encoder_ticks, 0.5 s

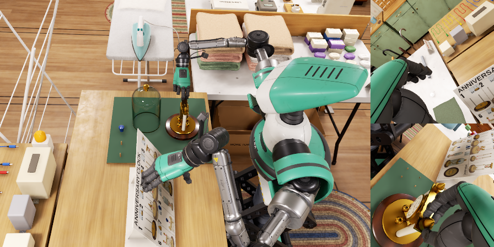R joints 94 96 -98 97 126 -83 -94, 341 -433 188, 0 0 -100, 0 100 0, 13, tips 13 31 124, 24 60 126, 7 58 125, -10 40 63, -21 39 57. L joints 89 53 -36 113 74 -115 45, 437 240 492, 0 0 -100, -100 0 0, 96, tips 15 12 123, 21 -106 124, 4 -106 125, -13 -107 122, -28 -104 102. Torso joints 292. Base. Camera 473 801 1336, -8 -67 -73, -100 4 7
3116,3142,936,3153,3484,1106,976,13,13,31,124,24,60,126,7,58,125,-10,40,63,-21,39,57,3064,2655,1640,3337,2885,742,2557,96,15,12,123,21,-106,124,4,-106,125,-13,-107,122,-28,-104,102,292,0,0,2048

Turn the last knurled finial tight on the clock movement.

3082,3373,952,3428,3239,1503,1691,0,17,42,121,23,53,124,5,51,122,-9,40,58,-21,40,54,3066,2655,1641,3336,2886,741,2557,96,15,12,123,21,-106,124,4,-106,125,-13,-107,122,-28,-104,102,291,0,0,2048
